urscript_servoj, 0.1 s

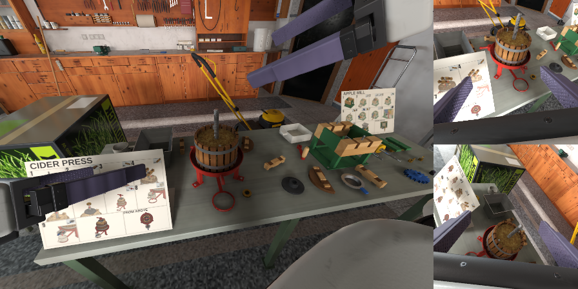R joints 40 90 29 131 -73 87 10, 358 -302 567, 84 25 -49, 45 -82 35, 128. L joints 54 33 -33 135 -116 80 40, 427 2 389, 47 -73 -50, -71 -65 28, 128. Torso joints 356. Base. Head -34 37. Camera 143 -48 610, 67 -44 -60, -55 -83 0
servoj([0.7045, 1.5764, 0.5016, 2.2927, -1.2692, 1.5148, 0.1759]) # right
rq_move(0) # right
servoj([0.9341, 0.5736, -0.5728, 2.3625, -2.0181, 1.3942, 0.6968]) # left
rq_move(0) # left
set_torso([0.356])
set_base([0.000, 0.000, 0.0000])
set_head([-0.5851, 0.6400])

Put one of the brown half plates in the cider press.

servoj([0.9892, 0.5546, -0.6487, 2.3283, -2.0120, 1.4831, 0.7043]) # left
